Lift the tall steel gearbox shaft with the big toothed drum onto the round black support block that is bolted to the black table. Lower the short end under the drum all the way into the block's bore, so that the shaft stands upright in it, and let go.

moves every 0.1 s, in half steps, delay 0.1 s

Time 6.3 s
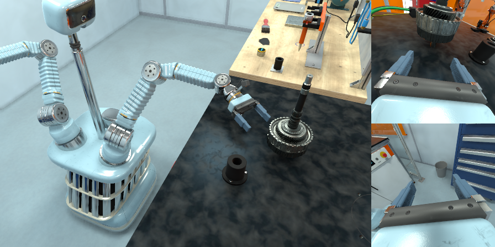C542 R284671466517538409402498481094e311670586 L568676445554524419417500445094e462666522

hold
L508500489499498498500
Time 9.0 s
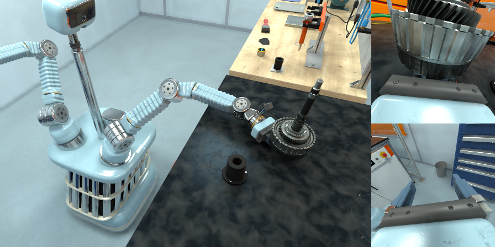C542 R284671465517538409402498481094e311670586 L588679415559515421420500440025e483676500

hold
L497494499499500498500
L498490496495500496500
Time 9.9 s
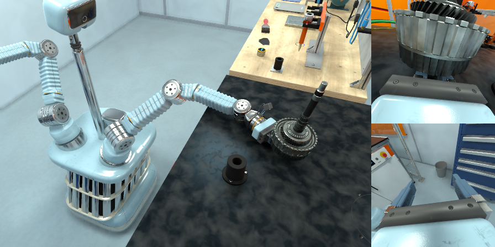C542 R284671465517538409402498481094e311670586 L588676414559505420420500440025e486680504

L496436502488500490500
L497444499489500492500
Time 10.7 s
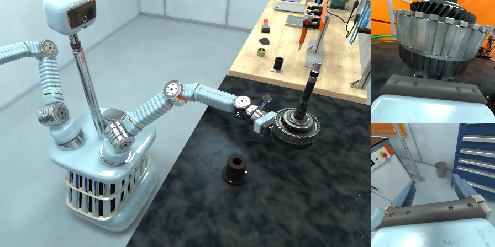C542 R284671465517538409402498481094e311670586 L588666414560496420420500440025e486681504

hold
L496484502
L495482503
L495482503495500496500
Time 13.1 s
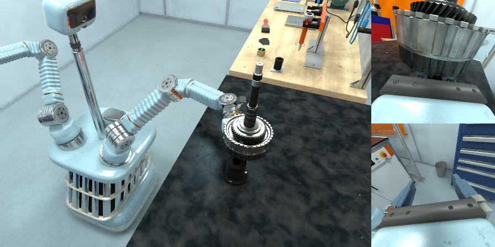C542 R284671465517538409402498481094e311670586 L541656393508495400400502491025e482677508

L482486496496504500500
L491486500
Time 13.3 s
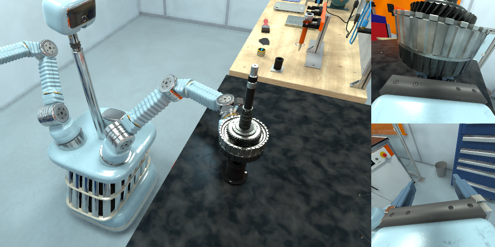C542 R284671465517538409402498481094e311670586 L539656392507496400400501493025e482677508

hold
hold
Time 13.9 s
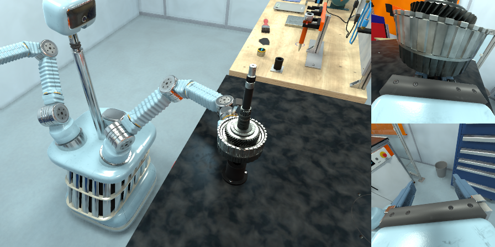C542 R284671465517538409402498481094e311670586 L539656392506494400400500494025e483678508

L498494501496500502500
L498500501
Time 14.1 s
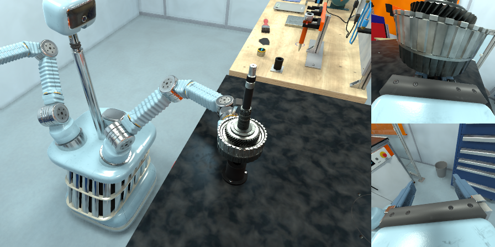C542 R284671465517538409402498481094e311670586 L539657392506494400400500494025e483678508

L498504501
L496504502
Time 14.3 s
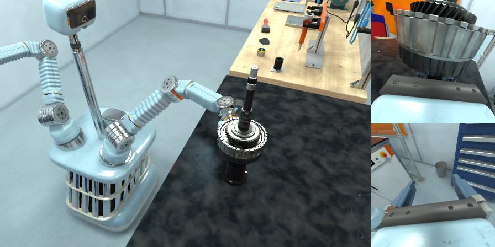C542 R284671465517538409402498481094e311670586 L539658392506494400400499494025e483679509

L496506502
L496506502
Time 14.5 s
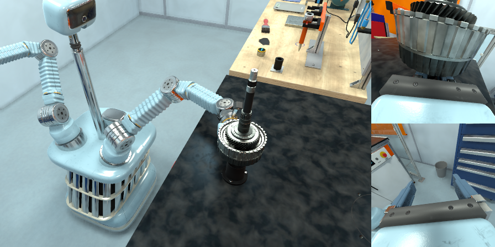C542 R284671465517538409402498481094e311670586 L539660392506494400400499494025e484680510

L496508502497500499500
L496502500
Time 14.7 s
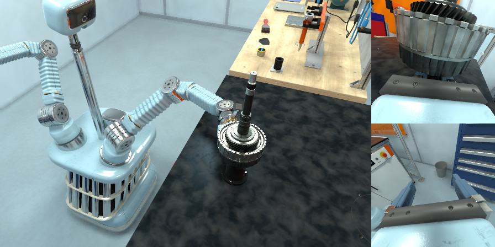C542 R284671465517538409402498481094e311670586 L539663392506494400400499494025e484682511

L496498502
hold
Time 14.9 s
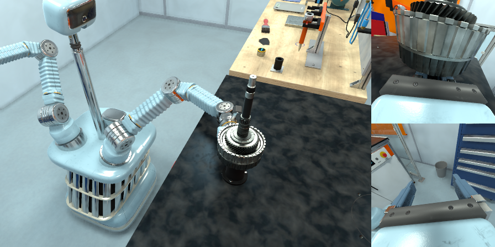C542 R284671465517538409402498481094e311670586 L539664392506495400400500494025e485682511

hold
hold
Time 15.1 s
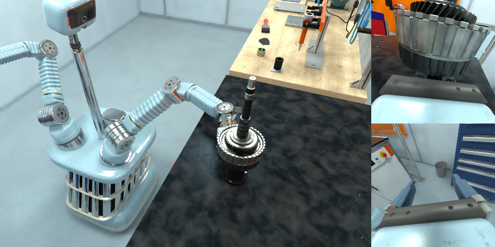C542 R284671465517538409402498481094e311670586 L539665392506495400400500494025e485682511

L496492502499500498540
L496494502499500498540
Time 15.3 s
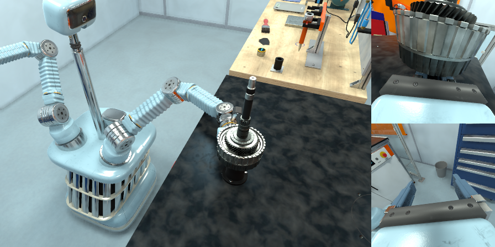C542 R284671465517538409402498481094e311670586 L539665392506495400400500494025e485682511

L496490502498500501540
L498490501496500502536
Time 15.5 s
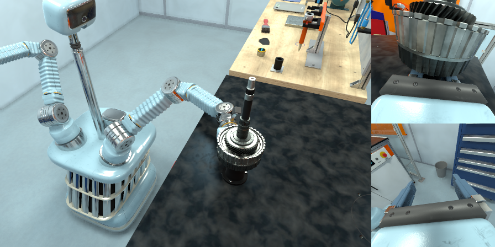C542 R284671465517538409402498481094e311670586 L539665392506496400400500494045e484682511

hold
hold
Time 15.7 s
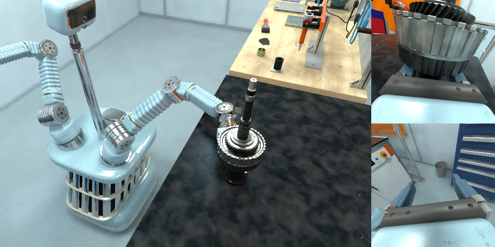C542 R284671465517538409402498481094e311670586 L539666392506496400400499494080e484682511

L498484501496500497500
L498490501
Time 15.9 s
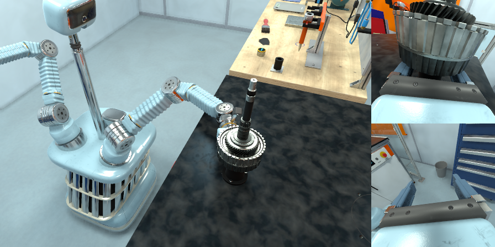C542 R284671465517538409402498481094e311670586 L539666392506496400400499494080e484682511

L498498501
L498508501497500499500
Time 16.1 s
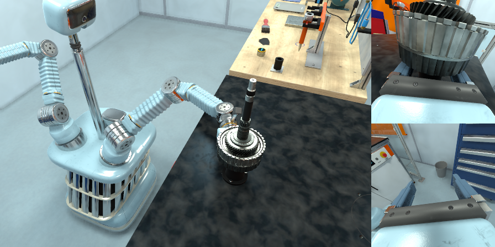C542 R284671465517538409402498481094e311670586 L539666392506496400400500494080e485682511

L496512502500500500500
L496514502504500500500
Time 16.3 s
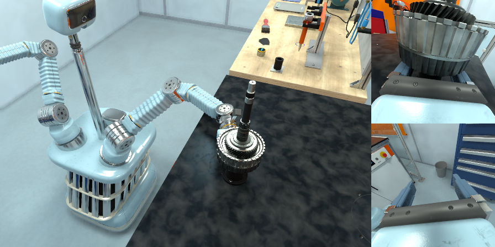C542 R284671465517538409402498481094e311670586 L539669392506497400400500494080e485683512

L496512502506500499500
L496508502506500499500
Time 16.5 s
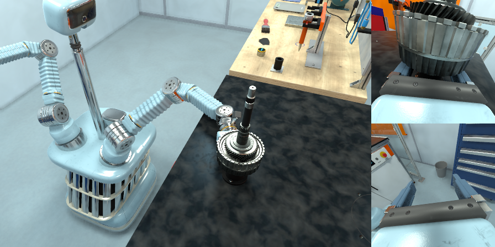C542 R284671465517538409402498481094e311670586 L539672392506500400400500494080e484682512

L497506504504500500500
L497512504506500499500
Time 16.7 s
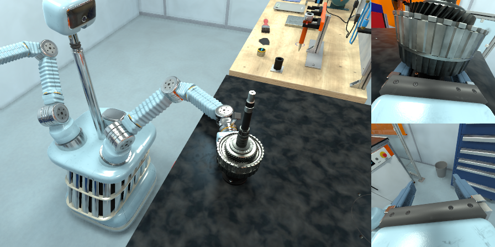C542 R284671465517538409402498481094e311670586 L539673392507503400400500493080e484681511

L497514504506500499500
hold
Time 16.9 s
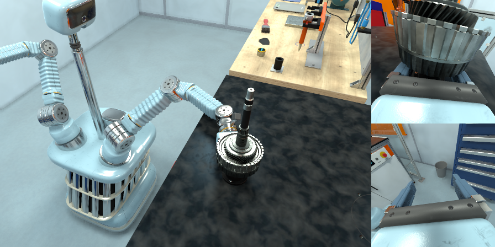C542 R284671465517538409402498481094e311670586 L539674392506504400400500494081e484681511

L500508500503500501500
hold
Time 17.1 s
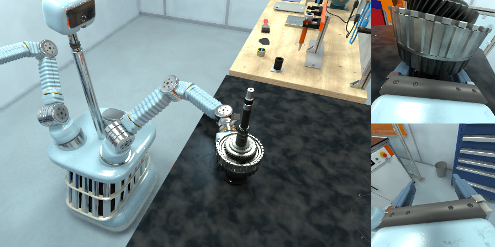C542 R284671465517538409402498481094e312670586 L539675392506505400400500494081e483680511

L500498500
hold
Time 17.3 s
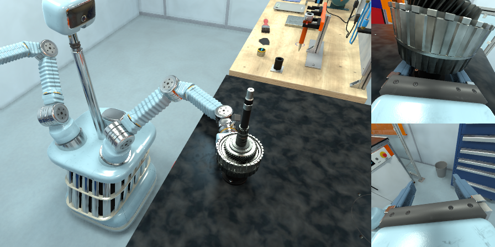C542 R284671465517538409402498481094e312670586 L539675392506506400400500494081e483680511

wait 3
L500500500
hold
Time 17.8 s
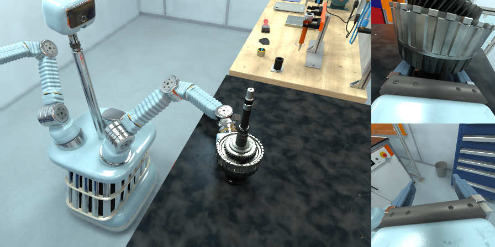C542 R284671465517538409402498481094e311670586 L539676392506506400400500494081e483680511

hold
hold
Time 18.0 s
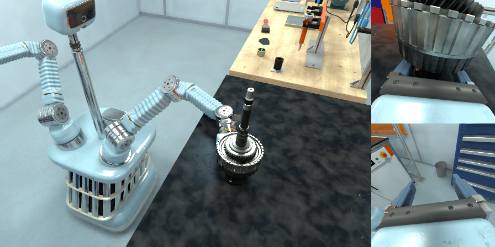C542 R284671465517538409402498481094e312670586 L539676392506506400400500494081e484681511

L498496513
L496496527
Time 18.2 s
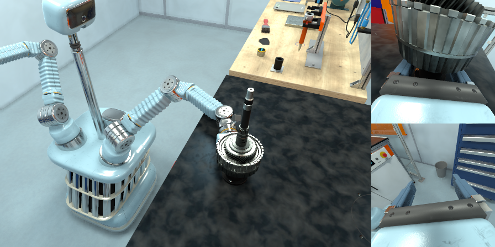C542 R284671465517538409402498481094e312670586 L539676393506506400400500494081e483680512

L495494550
L493492565
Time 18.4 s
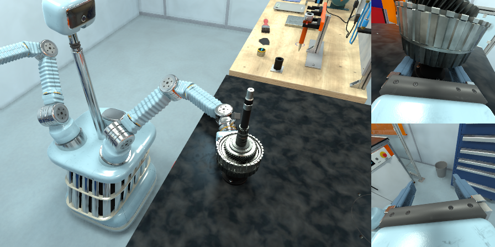C542 R284671465517538409402498481094e312670586 L539676397507506400400500493081e482680515

L494490584
L493486594502500499500
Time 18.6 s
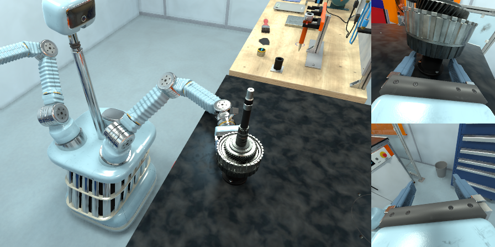C542 R284671465517538409402498481094e312670586 L538675406507506400400500493081e478680521

L493476599506500499500
L493470594512502501500e453476536
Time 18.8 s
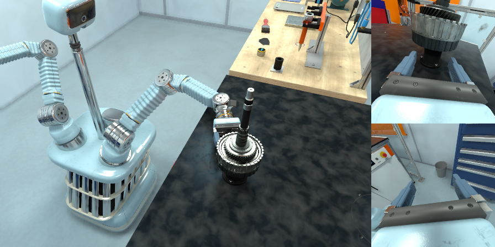C542 R284671466517538409402498481094e312670586 L538673416507507401400501493081e473679526

L492468581512502501500
L494470566510502502500
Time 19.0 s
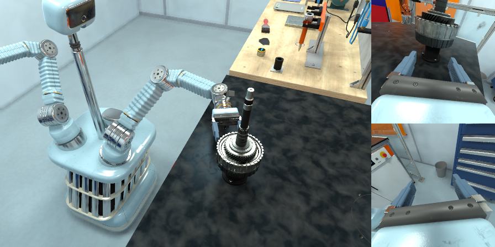C542 R284671466517538409402498481094e312670586 L537670425507512401400501493081e469676529

L495476547507502501500
L496482531504500500500
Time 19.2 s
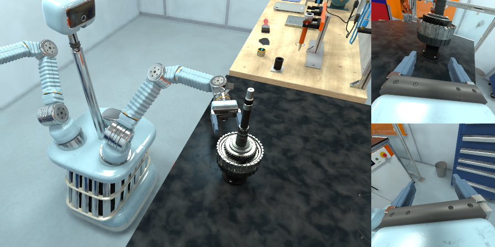C542 R284671466517538409402498481094e312670586 L536669429507514401400500493081e467675530

L498490514503500501500
L498494505
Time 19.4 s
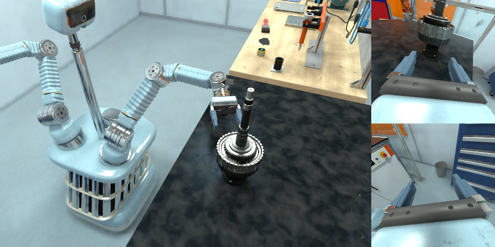C542 R284671466517538409402498481094e312670586 L536667432507515401400500493081e465674530

hold
hold
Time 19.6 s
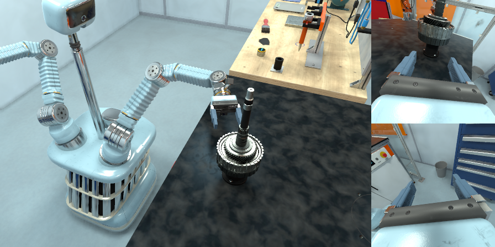C542 R284671466517538409402498481094e311670586 L536667433506516401400500494081e465674530

L499498498
hold
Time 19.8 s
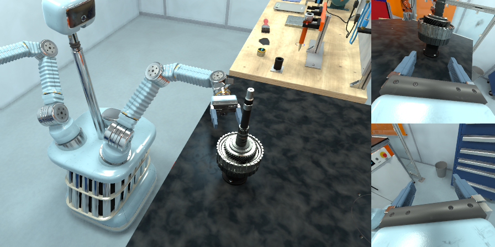C542 R284671466517538409402498481094e311670586 L536667433506516401400500494081e465674530

hold
hold
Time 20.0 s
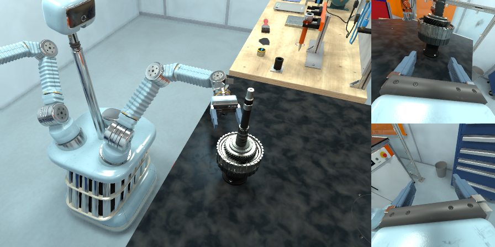C542 R284671466517538409402498481094e311670586 L536667433506516401400500494081e465674530

hold
hold
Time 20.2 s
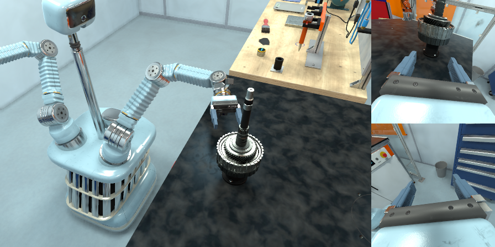C542 R284671466517538409402498481094e311670586 L536667433506516401400500494081e465674530

hold
hold
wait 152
done
